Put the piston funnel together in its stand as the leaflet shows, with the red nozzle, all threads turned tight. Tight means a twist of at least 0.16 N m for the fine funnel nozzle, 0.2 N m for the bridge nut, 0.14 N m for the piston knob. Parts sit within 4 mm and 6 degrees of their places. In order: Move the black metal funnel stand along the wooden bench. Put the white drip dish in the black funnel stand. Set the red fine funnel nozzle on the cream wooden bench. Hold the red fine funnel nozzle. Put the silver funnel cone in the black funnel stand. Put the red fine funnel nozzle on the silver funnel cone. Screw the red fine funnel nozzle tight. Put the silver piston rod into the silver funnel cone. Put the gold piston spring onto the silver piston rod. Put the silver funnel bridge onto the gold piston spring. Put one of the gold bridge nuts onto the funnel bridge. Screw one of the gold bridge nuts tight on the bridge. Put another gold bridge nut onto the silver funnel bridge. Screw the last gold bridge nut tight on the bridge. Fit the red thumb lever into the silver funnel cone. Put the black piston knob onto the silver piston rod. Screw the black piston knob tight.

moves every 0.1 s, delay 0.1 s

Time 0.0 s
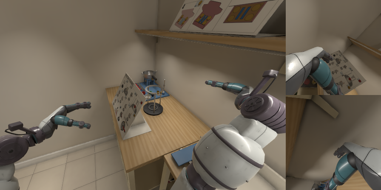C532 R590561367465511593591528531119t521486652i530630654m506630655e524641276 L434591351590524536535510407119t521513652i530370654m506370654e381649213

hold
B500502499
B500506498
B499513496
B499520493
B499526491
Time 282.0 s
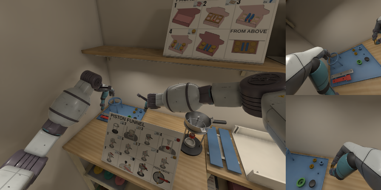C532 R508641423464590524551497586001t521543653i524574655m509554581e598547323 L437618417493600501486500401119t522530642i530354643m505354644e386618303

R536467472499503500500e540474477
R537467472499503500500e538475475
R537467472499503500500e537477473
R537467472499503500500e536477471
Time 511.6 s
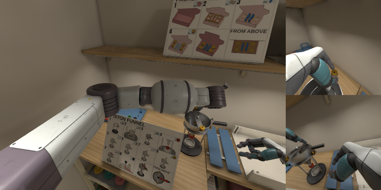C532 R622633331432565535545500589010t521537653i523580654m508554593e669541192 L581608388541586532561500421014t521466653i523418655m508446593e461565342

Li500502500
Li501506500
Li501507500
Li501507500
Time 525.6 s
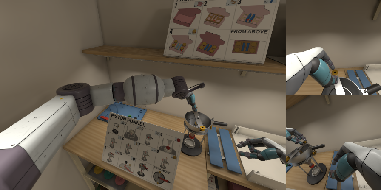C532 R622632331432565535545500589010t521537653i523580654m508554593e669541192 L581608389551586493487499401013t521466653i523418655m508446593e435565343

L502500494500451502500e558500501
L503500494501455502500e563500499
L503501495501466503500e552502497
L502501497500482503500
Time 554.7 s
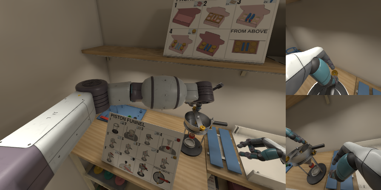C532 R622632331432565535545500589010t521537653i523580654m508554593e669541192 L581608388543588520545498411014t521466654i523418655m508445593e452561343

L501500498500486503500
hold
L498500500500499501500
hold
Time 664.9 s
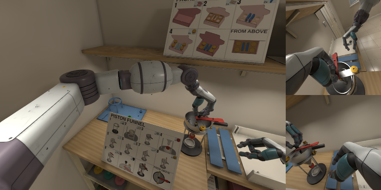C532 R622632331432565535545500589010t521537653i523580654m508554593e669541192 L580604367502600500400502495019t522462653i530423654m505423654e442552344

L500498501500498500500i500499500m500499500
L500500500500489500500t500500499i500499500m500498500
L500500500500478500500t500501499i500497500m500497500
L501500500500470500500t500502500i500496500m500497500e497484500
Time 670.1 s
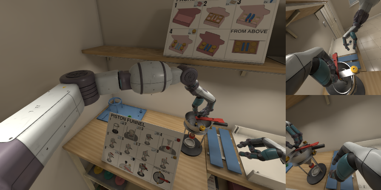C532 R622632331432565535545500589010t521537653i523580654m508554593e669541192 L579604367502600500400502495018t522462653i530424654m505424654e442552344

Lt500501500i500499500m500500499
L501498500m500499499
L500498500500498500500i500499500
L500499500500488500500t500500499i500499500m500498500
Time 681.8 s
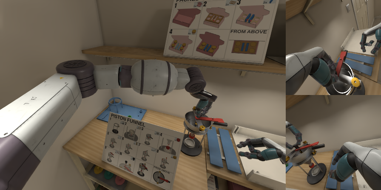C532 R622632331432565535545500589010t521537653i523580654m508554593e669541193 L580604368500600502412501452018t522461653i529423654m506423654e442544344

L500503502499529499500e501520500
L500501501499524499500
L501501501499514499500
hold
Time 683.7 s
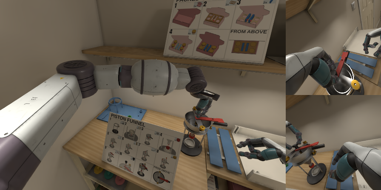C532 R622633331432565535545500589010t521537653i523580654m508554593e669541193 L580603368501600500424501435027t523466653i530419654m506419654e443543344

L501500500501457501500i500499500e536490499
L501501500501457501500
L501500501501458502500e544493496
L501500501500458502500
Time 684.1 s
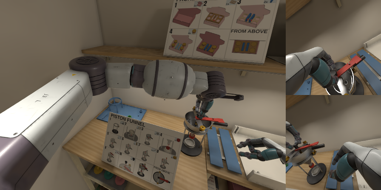C532 R622632331432565534545500589010t521537653i523580654m508554593e669541192 L580603368502600501474501403029t522467653i530417654m506418654e456540343

L500500501500460502500
L500502500500465503500e541502492
L500500500500475503500
L500499499501487502500
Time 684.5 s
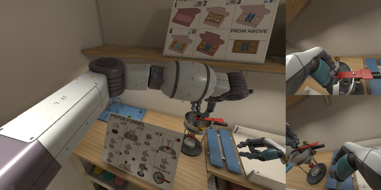C532 R622632330432565535545500589010t521537653i523580654m508554593e669541192 L580603368501600501528501404029t522467653i530417654m506418654e472540341

hold
hold
hold
hold
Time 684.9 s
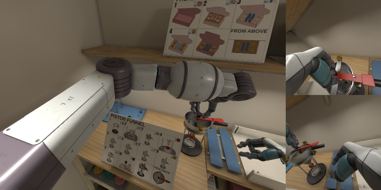C532 R622632331432565535545500589010t521537653i523580654m508554593e669541192 L580603368500600502539502408029t522467653i530417654m506418654e476540340

Lt500499500i500501500m500501500
Lt500495500i500504500m500504500
hold
Li500504500m500504500
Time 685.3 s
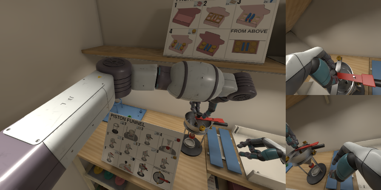C532 R622632331432565535545500589010t521537653i523580654m508554593e669541192 L580603368499600502539502408026t522465653i530419654m506419654e476540340

Lt499501500i500505500m500504500
L500500501t500497499i500502499m499500500
Lt501489497i500505498m500502499
Lt502480494i500509497m500503498
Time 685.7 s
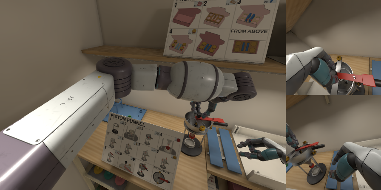C532 R622632331432565535545500589010t521537653i523580654m508554593e669541192 L580603368499600502539502408021t522464653i530423655m506423654e476540340

Lt501482495m501505498
Lt501487497i500507498m500504499
L500500500t501488497
L500502500i499507498
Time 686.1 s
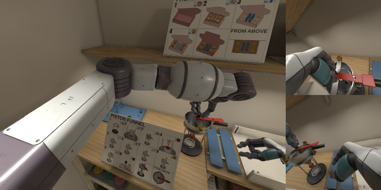C532 R622632331432565535545500589010t521537653i523580654m508554593e669541192 L580603368499600502539502408018t522461652i530423654m506422654e476540340

L500504500500502500500
L500505500499509500500
L500505500499518500500t501486496i500509497m501505498
L499505500500525500500t501484495i500510497m501505498e473497505
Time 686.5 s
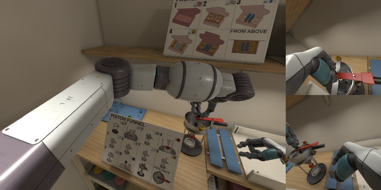C532 R622632331432565535545500589010t521537653i523580654m508554593e669541193 L580603368499600502532502405018t522461653i529423654m505422654e475540340

L499505500500530499500t501482494i500511496m501506497e468497506
L499505500499532499500m500506498e465499506
L499505500499533499500e464503506
L499504500500533499500e465505504
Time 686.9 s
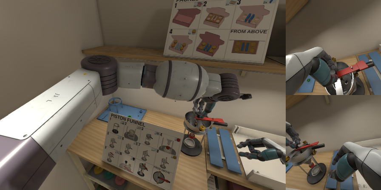C532 R622633331432565535545500589010t521537653i523580654m508554593e669541193 L580604368500600502491502400017t522461652i530423654m506423654e464539343

L499505500500533499500e466507503
L499504501499532499500e468508502
L499504501499532499500e470509502
L499504501499533499500e473510501
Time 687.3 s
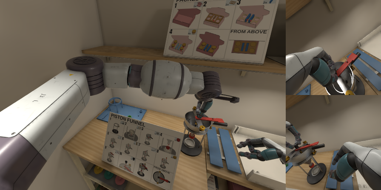C532 R622633331432565535545500589010t521537653i523580654m508554593e669541193 L580604368500600502448502415017t522461652i530423653m505423654e451540344

L499504501499533499500e477510501
L499504502499533499500e481511500
L499504501499532499500e486514500
L499504502499532499500e490517500
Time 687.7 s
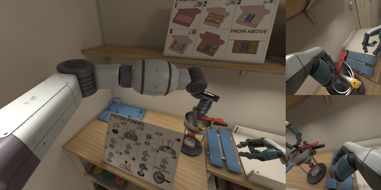C532 R622632331432565535545500589010t521537653i523580654m508554593e669541193 L580604367500600502415501447017t522461652i530423653m505423654e443543344

L500504502499532499500e496520501
L500503502499529499500e501520501
L501501502499524499500
L501501502499514499500
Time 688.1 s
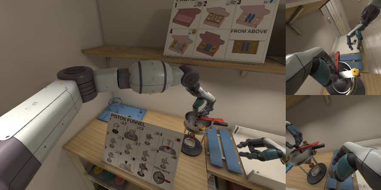C532 R622632331432565535545500589010t521537653i523580654m508554593e669541192 L579604367501600501401501486017t522461652i530423653m505423654e441549344

L501501501499506499500
hold
hold
Lt500486496i499508498m501504498
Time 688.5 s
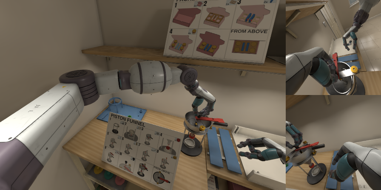C532 R622632331432565535545500589010t521537653i523580654m508554593e669541192 L579604367502600500400502495018t523461653i530423654m506423654e442552344

L501500501t500495499i500503499m500501499
Lt500501500i500499500m500499500
L501499501500498500500
L501499500500488500500i500499500m500499500
L501500500500477501500t499500500i500499500
L501500499500470501500t500501500i500498500m500498500e498483499
L501500499500467500500m500498500
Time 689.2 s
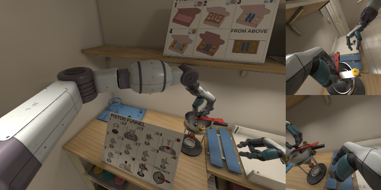C532 R622632331432565535545500589010t521537653i523580654m508554593e669541192 L579603367501600500402501479022t523464653i530421654m506422654e441548344

L501501499500464500500
L501501500501461501500m500499500
L502501500501460501500t499501500m500498500
L502500500501459501500i500499500e529488500
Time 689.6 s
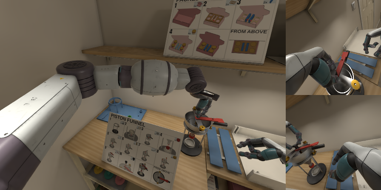C532 R622633331432565535545500589010t521537653i523580654m508554593e669541192 L580604368501600500424501435025t523465653i530420654m506420654e443543344

L501501500501458501500
L501501500501457502500t499501500i500498500e541492497
L501500501501457502500i500498501m500499501
L501500500500457502500e547496493
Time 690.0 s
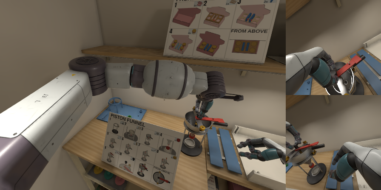C532 R622632330432565535545500589010t521537653i523580654m508554593e669541192 L580603368502600501474501404027t522466653i530419654m506418654e456540343

L500502500500460502500t500501500
L500501500500465502500
L500501499500475502500
L500500499500488502500
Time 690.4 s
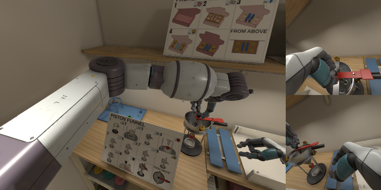C532 R622632331432565535545500589010t521537653i523580654m508554593e669541192 L580603368501600501529501404029t521466653i530417655m506417655e472540341

hold
L499500500
L499501500500500501500
L500501500t500497501i500504500m500504500
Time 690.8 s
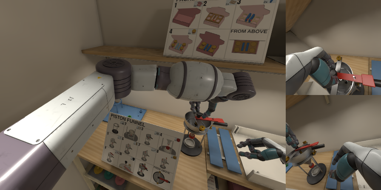C532 R622632331432565535545500589010t521537653i523580654m508554593e669541192 L580603368500600502539501408029t521467653i530417655m506417655e476541340

Lt500496501i500506500m500506500
Lt500495500i500506500
Lt500494500i500506500m500506500
Lt500498499i500502499m500501499
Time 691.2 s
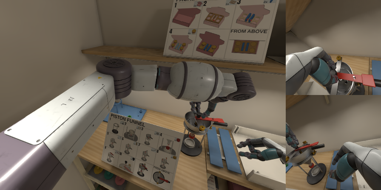C532 R622632331432565535545500589010t521537653i523580654m508554593e669541192 L580603368499600502539502408022t522464654i530422655m506422655e476541340

Lt501490497i500506498m500503498
Lt501482494i499510496m501505497
Lt502477493i499513495m501507497
Lt501482495i499512496m501506498
Lt501486496i500509497m500505498
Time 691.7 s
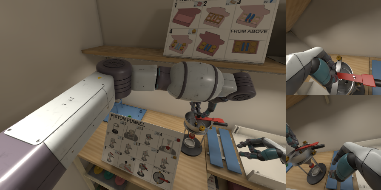C532 R622632331432565535545500589010t521537653i523580654m508554593e669541192 L580604368499600502539502408018t522461653i530423654m506423654e476541340

L500500500
L500502500
L500504500500505500500
L500504500500513500500e486496503
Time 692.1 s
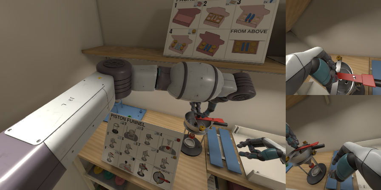C532 R622632331432565535545500589010t521537653i523580654m508554593e669541192 L580604368499600502539502408018t522462653i530423654m506423654e476541340

L499505500500522500500t501484495i499511497e477495505
L499505500500528499500t502482494i499512496m501506498e470496506
L498504500500531499500t502480494i499513496m501507498
L499504500499532499500
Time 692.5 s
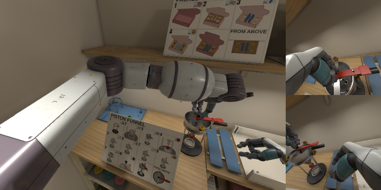C532 R622633331432565535545500589010t521537653i523580654m508554593e669541193 L580604368500600502508502400018t522461653i530423654m506423654e469539342

L499504500499533499500e465504505
L499504500499533499500t501480494e466504504
L499504500500533499500e467505503
L499504500499533499500e470508502
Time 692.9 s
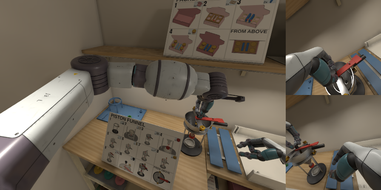C532 R622632331432565535545500589010t521537653i523580654m508554593e669541193 L580604368500600502463502407018t522461653i530424654m506424654e456539343

L499504500499533499500e472509501
L499504501499532499500e475510501
L499504501499532499500e479511500
L499504501499533499500e484513500
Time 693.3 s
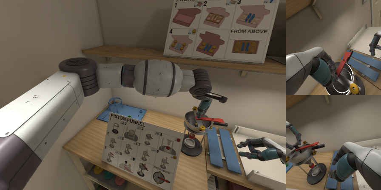C532 R622632331432565535545500589010t521537653i523580654m508554593e669541192 L580604367500600502426502433018t522461653i530424654m506424654e445541344

L500504501499533499500e488515500
L500504501499532499500e494519501
L500503501499530499500e498520501
L500502501499527499500
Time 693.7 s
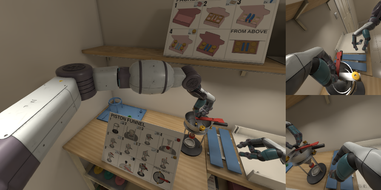C532 R622632331432565535545500589010t521537653i523580654m508554593e669541192 L580604367501600501404501472018t522461653i530424654m506424654e441546344

L500501501499520499500
hold
L501501501
hold
